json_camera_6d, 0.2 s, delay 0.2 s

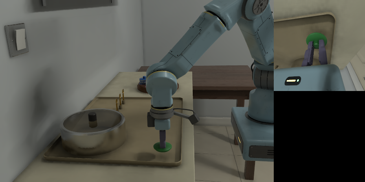R 77 155 833, 5 95 29, -6 30 -95, 15. Base. Camera 457, -5 -95 -30
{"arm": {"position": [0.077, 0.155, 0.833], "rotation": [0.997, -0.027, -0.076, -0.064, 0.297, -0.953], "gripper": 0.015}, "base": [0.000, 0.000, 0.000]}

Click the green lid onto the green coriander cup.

{"arm": {"position": [0.082, 0.086, 0.889], "rotation": [0.997, -0.029, -0.076, -0.064, 0.297, -0.953], "gripper": 0.000}, "base": [0.000, 0.000, 0.000]}
